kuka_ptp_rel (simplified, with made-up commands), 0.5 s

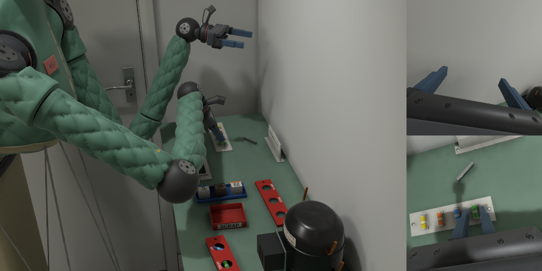R joints 57 11 -88 106 -152 91 81, 634 212 39, 48 9 -88, 19 -98 0, 23. L joints 18 -7 19 134 31 -76 155, 728 298 374, 96 -28 -11, -28 -96 3, 110. Torso joints 809. Camera 679 -1462 986, -6 87 -49, 100 4 -5

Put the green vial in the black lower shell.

R: PTP_REL {A1 -0.62, A2 -0.08, A3 -0.46, A4 -1.45, A5 -0.75, A6 -1.42, A7 -0.29}
R: GRIP(19.9)
